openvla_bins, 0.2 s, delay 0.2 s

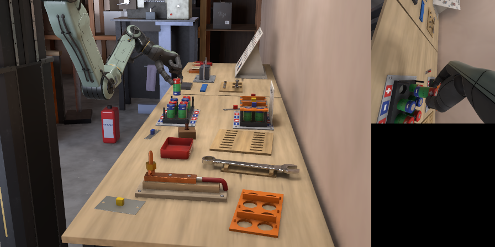R -43 -181 1784, 41 86 -29, 79 -18 58, 12, tips 20 35 149, 20 79 150, 9 54 76, -13 51 67. Base. Camera 513, 0 -95 -31

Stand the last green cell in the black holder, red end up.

127 145 133 131 128 128 0 128 128 128 128 128 128 128 128 128 128 128 128 128 128 128
